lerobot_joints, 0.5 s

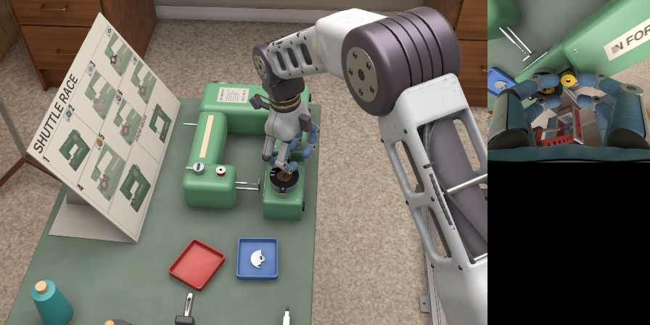R joints 59 46 85 -5 56 67, 587 -533 91, -12 7 -99, -53 -85 1, 24, tips 18 -20 130, 18 20 130, -18 20 131, -18 -20 130. Torso joints 410. Base. Camera 550 275 999, 11 -65 -75, -99 -12 -4
{"j1.pos": 58.6, "j2.pos": 46.0, "j3.pos": 84.8, "j4.pos": -4.7, "j5.pos": 56.2, "j6.pos": 66.6, "grip.pos": 19, "thumb_x.pos": 18.4, "thumb_y.pos": -20.1, "thumb_z.pos": 130.1, "index_x.pos": 18.4, "index_y.pos": 19.8, "index_z.pos": 130.3, "middle_x.pos": -18.4, "middle_y.pos": 19.6, "middle_z.pos": 130.8, "ring_x.pos": -18.4, "ring_y.pos": -19.8, "ring_z.pos": 130.4, "t1.pos": 410.1, "forward.pos": 0.0, "left.pos": 0.0, "turn_left.pos": 0.0}

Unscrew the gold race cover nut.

{"j1.pos": 60.4, "j2.pos": 46.0, "j3.pos": 85.0, "j4.pos": 6.0, "j5.pos": 55.5, "j6.pos": 121.5, "grip.pos": 19, "thumb_x.pos": 18.4, "thumb_y.pos": -20.8, "thumb_z.pos": 130.2, "index_x.pos": 18.4, "index_y.pos": 20.3, "index_z.pos": 130.3, "middle_x.pos": -18.4, "middle_y.pos": 19.4, "middle_z.pos": 130.8, "ring_x.pos": -18.4, "ring_y.pos": -19.6, "ring_z.pos": 131.0, "t1.pos": 410.1, "forward.pos": 0.0, "left.pos": 0.0, "turn_left.pos": 0.0}
